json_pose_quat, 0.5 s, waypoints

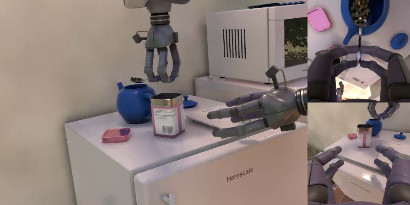R 524 -15 926, 87 42 -26, 44 -90 0, 92, tips 22 -56 176, 22 56 176, -22 56 176, -22 -56 176. L 803 -15 981, 4 0 -100, 57 -82 2, 0, tips 22 10 155, 22 -9 155, -22 -12 156, -22 12 156. Camera -113 542 1178, 85 -47 -23, -51 -86 -9
{"right": {"position": [0.524, -0.015, 0.926], "rotation": [0.136, -0.772, -0.180, -0.594], "gripper": 0.092, "thumb": [0.022, -0.056, 0.176], "index": [0.022, 0.056, 0.176], "middle": [-0.022, 0.056, 0.176], "ring": [-0.022, -0.056, 0.176]}, "left": {"position": [0.803, -0.015, 0.981], "rotation": [0.006, 0.955, 0.297, 0.020], "gripper": 0.000, "thumb": [0.022, 0.010, 0.155], "index": [0.022, -0.009, 0.155], "middle": [-0.022, -0.012, 0.156], "ring": [-0.022, 0.012, 0.156]}}

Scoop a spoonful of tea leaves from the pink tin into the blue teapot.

{"right": {"position": [0.523, -0.014, 0.926], "index": [0.022, 0.055, 0.176], "middle": [-0.022, 0.057, 0.176]}, "left": {"position": [0.819, -0.009, 0.991], "rotation": [0.234, 0.939, 0.251, -0.041], "thumb": [0.022, 0.009, 0.155], "index": [0.022, -0.006, 0.154], "middle": [-0.022, -0.003, 0.150], "ring": [-0.022, 0.002, 0.150]}}
